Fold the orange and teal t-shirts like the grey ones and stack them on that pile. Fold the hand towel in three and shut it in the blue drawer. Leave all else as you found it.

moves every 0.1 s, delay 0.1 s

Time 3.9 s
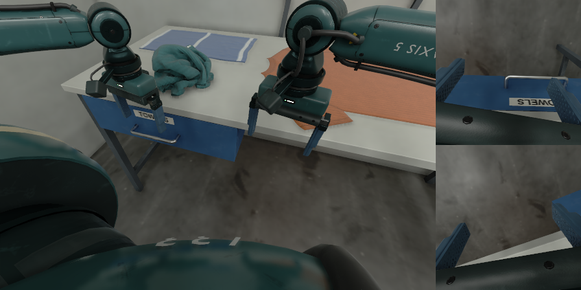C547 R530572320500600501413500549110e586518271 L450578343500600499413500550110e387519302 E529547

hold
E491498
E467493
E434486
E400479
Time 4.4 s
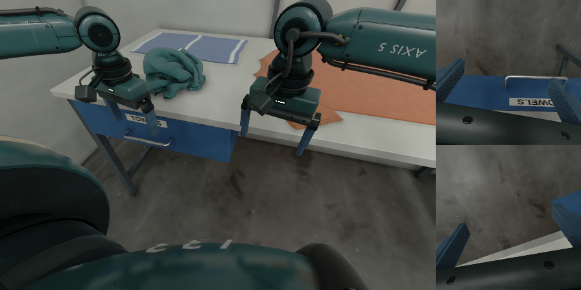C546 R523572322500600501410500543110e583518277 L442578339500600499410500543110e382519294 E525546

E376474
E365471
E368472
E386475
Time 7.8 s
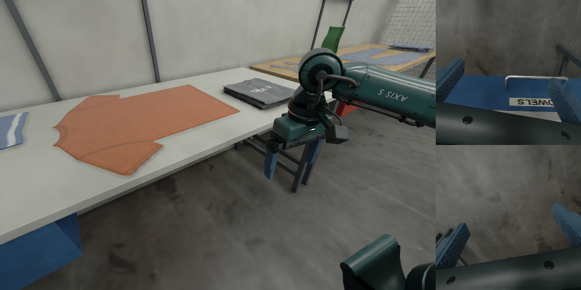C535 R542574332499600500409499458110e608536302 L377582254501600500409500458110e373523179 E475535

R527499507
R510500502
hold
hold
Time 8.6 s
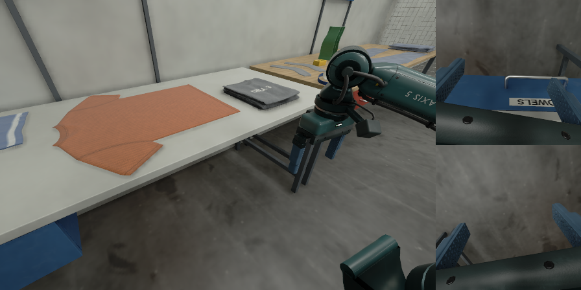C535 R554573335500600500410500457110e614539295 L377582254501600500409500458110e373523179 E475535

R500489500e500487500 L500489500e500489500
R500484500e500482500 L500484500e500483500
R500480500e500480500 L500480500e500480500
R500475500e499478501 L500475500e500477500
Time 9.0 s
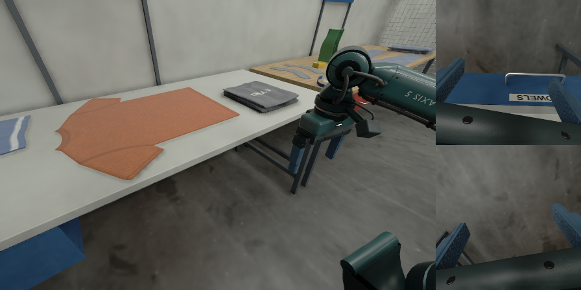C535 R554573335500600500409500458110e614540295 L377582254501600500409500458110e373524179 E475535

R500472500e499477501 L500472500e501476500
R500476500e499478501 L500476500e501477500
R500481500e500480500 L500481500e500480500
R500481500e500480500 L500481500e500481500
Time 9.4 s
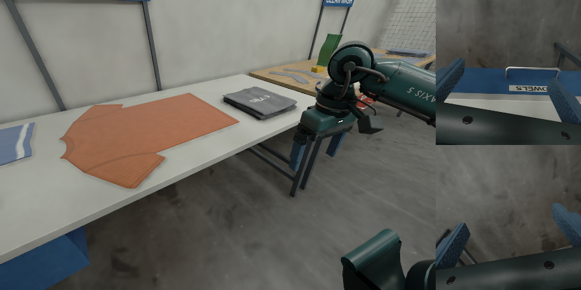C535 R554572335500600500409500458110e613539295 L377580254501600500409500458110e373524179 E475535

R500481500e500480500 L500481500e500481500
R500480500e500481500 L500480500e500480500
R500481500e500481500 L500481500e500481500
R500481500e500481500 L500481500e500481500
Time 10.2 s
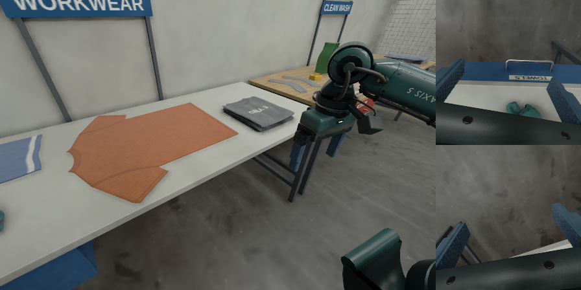C535 R554572335500600500409500458110e613539295 L377580254501600500409500458110e373524179 E475535

R500481500e500481500 L500481500e500481500
R500481500e500481500 L500481500e500481500
R500481500e500481500 L500481500e500481500
R500481500e500481500 L500481500e500481500
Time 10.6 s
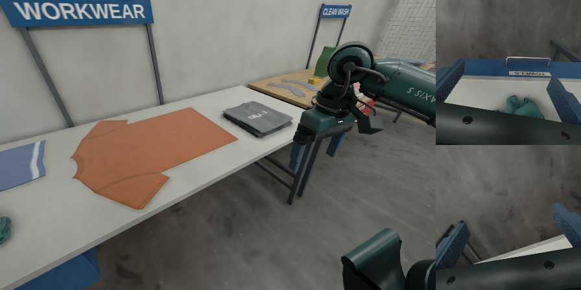C535 R554572335500600500409500458110e613539295 L377580254501600500409500458110e373524179 E475535

R500482500e500481500 L500482500e500481500
R500483500e500481500 L500483500e499482500
R500487500e501481499 L500487500e499483500
R500493500e501488499 L500492500
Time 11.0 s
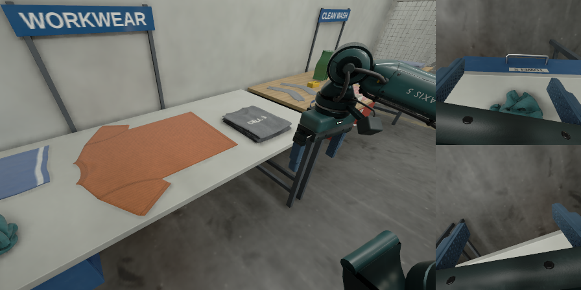C535 R554572335500600500409500458110e613540295 L377581254501600500409500458110e373524179 E475535

R500497500
L500500500
hold
hold
hold
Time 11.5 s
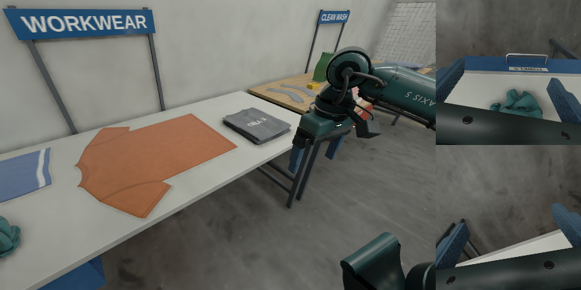C535 R554574335500600500409500458110e614539295 L377582254501600500409500458110e373523179 E475535

E505500
E525502
R500500500 E556504
E591506
E617507
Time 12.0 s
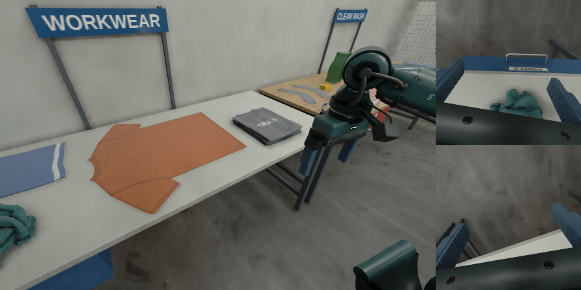C535 R563573330500600500406500466110e619539284 L380582265501600500406500467110e369523190 E480535

E630508
E627507
E608506
E576504
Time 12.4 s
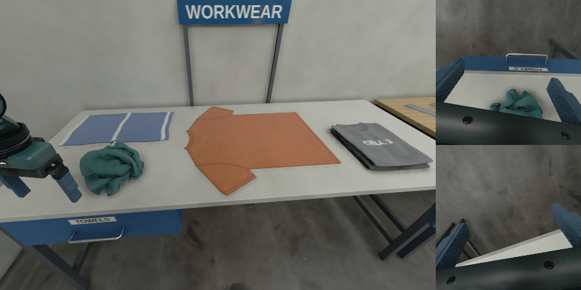C537 R606573284500600500401500517110e632538216 L415581318500600500402500518110e368523259 E510537

hold
hold
hold
hold
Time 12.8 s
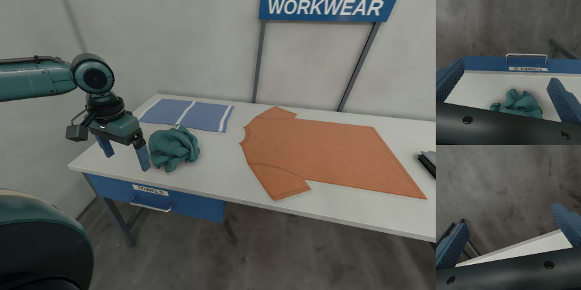C538 R617572254500600500409500542110e625537182 L441581337500600499409500542110e381522291 E525538

hold
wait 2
E493509
E473533
E447564
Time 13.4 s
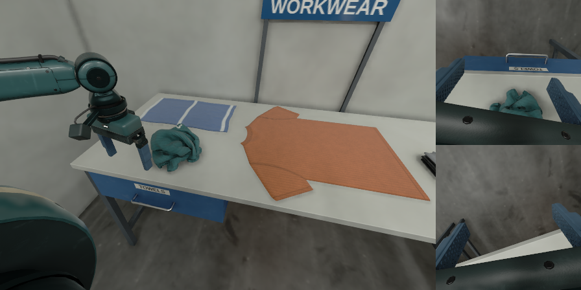C538 R617572254500600500409500542110e625537182 L441581337500600499409500542110e381522291 E525538

E426591
E418601
E428589
E452559
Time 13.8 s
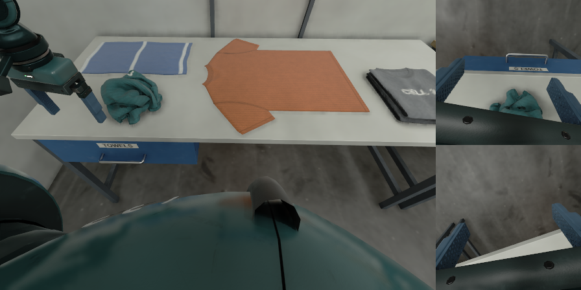C557 R606565289500600500401500516110e632530222 L414574323500600500402500517110e368515263 E510557

hold
hold
hold
hold
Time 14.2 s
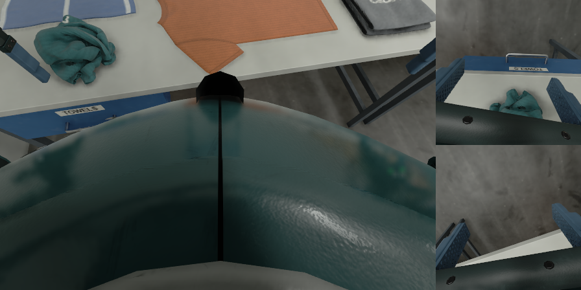C568 R595562310500600500400500500110e632527248 L400570312500600500400500501110e365512245 E500568

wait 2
E500499
E500484
E500456
E500425
E500408
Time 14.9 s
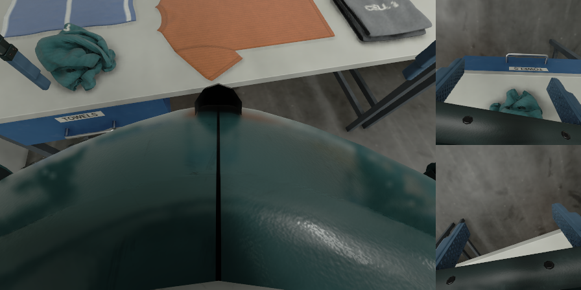C565 R595563309500600500400500500110e632528247 L400571310500600500400500501110e365513244 E500565

E500413
E500439
hold
hold
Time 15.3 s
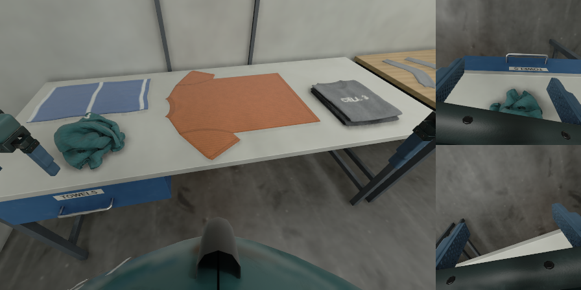C545 R595570303500600500400500500110e632535241 L400578304500600500400500501110e365520238 E500545

hold
hold
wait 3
B501499500
B502496501
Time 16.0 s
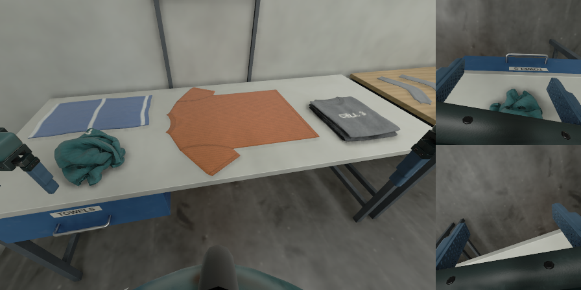C542 R595571303500600500400500500110e632536241 L400579304500600500400500501110e365521237 E500542

B504492503
B506488504
B509484505
B510481506
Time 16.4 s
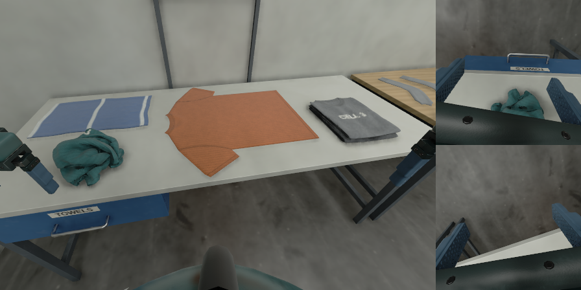C542 R595571303500600500400500500110e632536241 L400579304500600500400500501110e365521238 E500542

B512478507
B513475508
B515472508
B516469509
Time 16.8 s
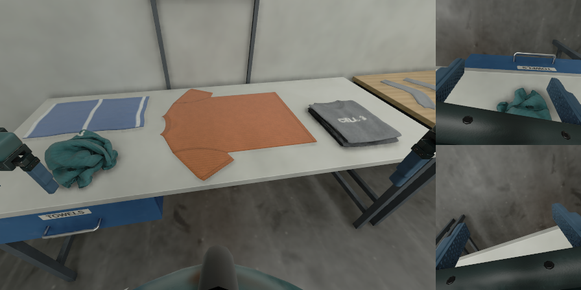C542 R595571303500600500400500500110e632536241 L400579304500600500400500501110e365521238 E500542

B518467510
B519466511
B519465511
B520463512
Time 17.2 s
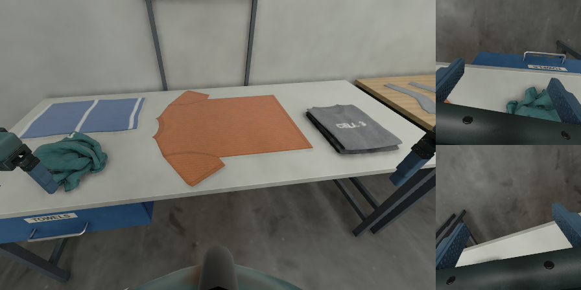C542 R595571303500600500400500500110e632536241 L400579304500600500400500501110e365521238 E500542

B520462512
B521461512
B521461512
B521462512
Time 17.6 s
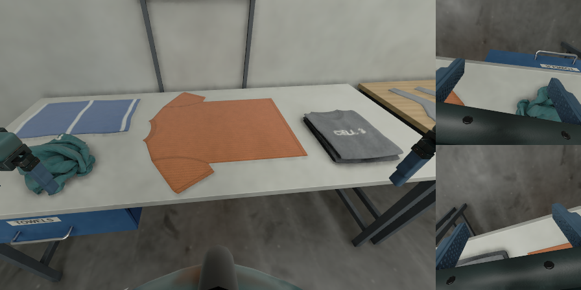C542 R595571303500600500400500500110e632536241 L400579304500600500400500501110e365521237 E500542

B520462512
B520463512
B520464511
B519466510
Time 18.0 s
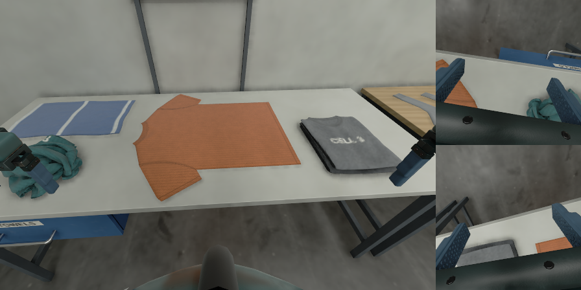C542 R595571303500600500400500500110e632536241 L400579304500600500400500501110e365521238 E500542

B517467510
B516469510
B515472509
B514475508
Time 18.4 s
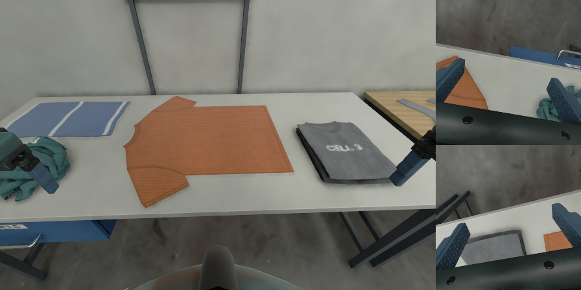C542 R595571303500600500400500500110e632536241 L400579304500600500400500501110e365521238 E500542

B512478507
B510481506
B508484505
B506488504
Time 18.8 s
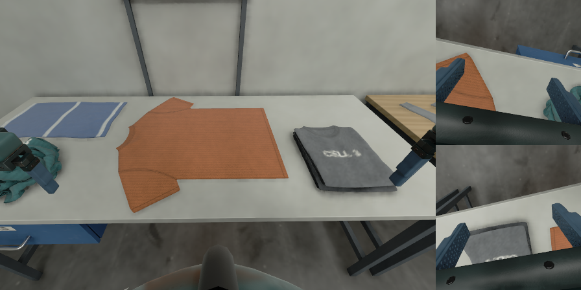C542 R595571303500600500400500500110e632536240 L400579304500600500400500501110e365521237 E500542

B505492502
B503495501
hold
hold
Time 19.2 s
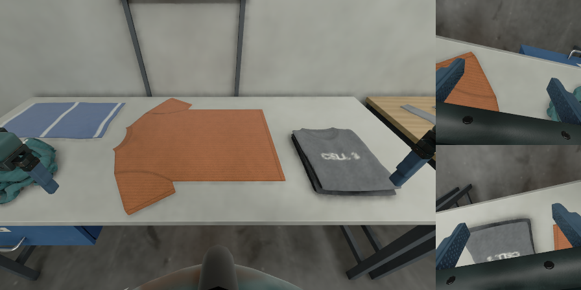C542 R595571303500600500400500500110e632536240 L400579304500600500400500501110e365520237 E500542

hold
hold
hold
hold
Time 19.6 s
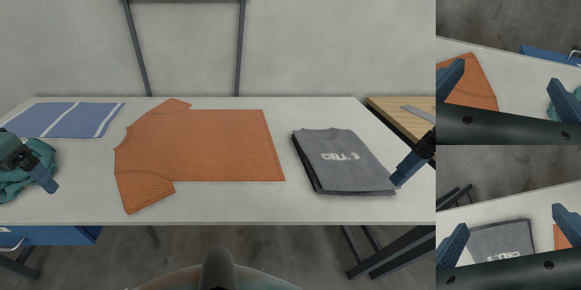C542 R595571303500600500400500500110e632536240 L400579304500600500400500501110e365520237 E500542

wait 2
R500504500e500504500 L500504500e500504500
R500512500e500512500 L500512500e500512500
R500519500e500519500 L500519500e500519500
R500523500e500522500 L500523500e500522500
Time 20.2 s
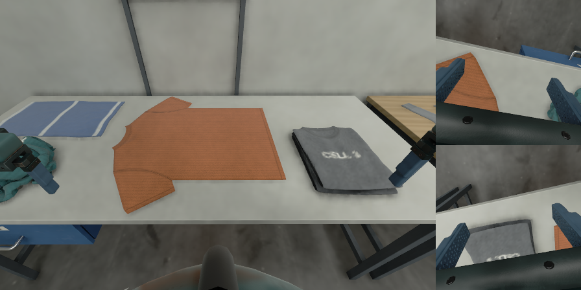C542 R595571303500600500400500500110e632535240 L400580304500600500400500501110e365520238 E500542

R500522500e500522500 L500522500e500522500
R500517500e500519501 L500517500e500519500
R500508500e500511501 L500509500
L500502500
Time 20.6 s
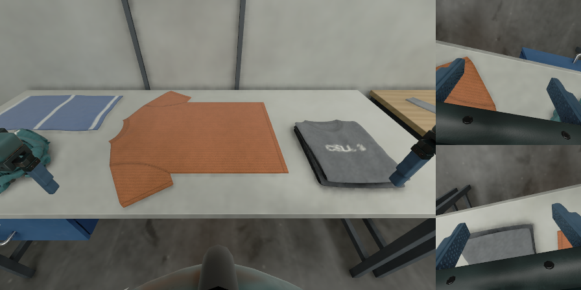C542 R595571303500600500400500500110e632535240 L400579304500600499400500501110e365520237 E500542

hold
R500501500
hold
hold
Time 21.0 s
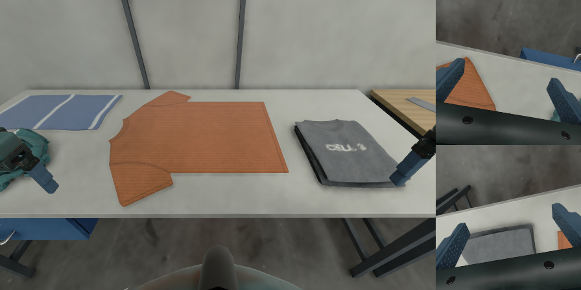C542 R595570303500600500400500500110e632536241 L400579304500600500400500501110e365521237 E500542

hold
L499501500500501499500
L498502500
L497504500500502498500e499505498
L497505500501504498500e498508496
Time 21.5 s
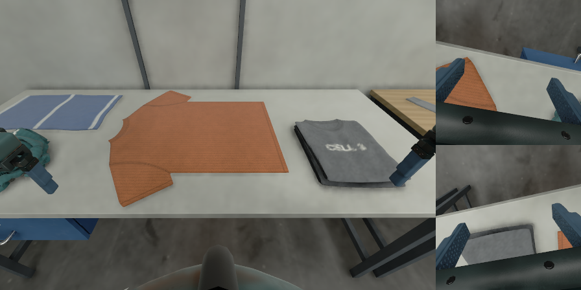C542 R595571303500600500400500500110e632536241 L400580304501600500400501502110e364522237 E500542

L497506501501505497500
L498509502501506496500
L498511503501508495500e497519497
L500511503501510495500e497524499
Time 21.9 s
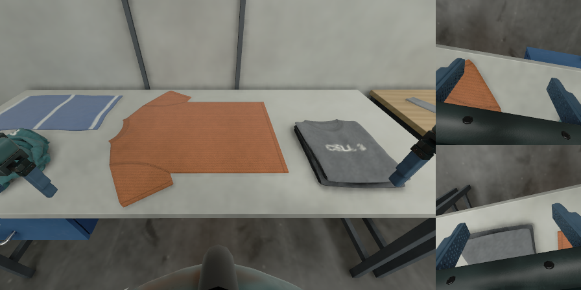C542 R595571303500600500400500500110e632536240 L399583304506600501401506508110e364526236 E500542

L504512505501511495500e498523503
L507514507502513495500e499521506
L509515508502515495500e499524508
Re500499500 L513514510502517495500e501523511
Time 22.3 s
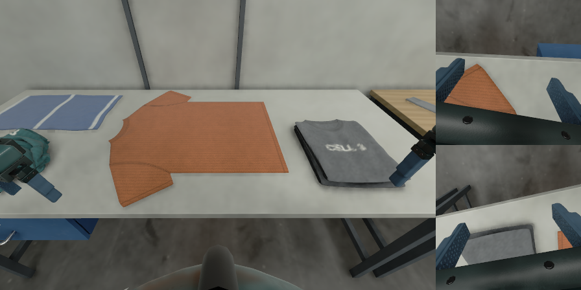C542 R595571303500600500400500500110e632536241 L400588306514599501404513525110e363536237 E500542

L516513512503519495500e502521516
L520512515504522496500e504521521
L522511515503523497500e505517524
L523509516504523499500e506510526
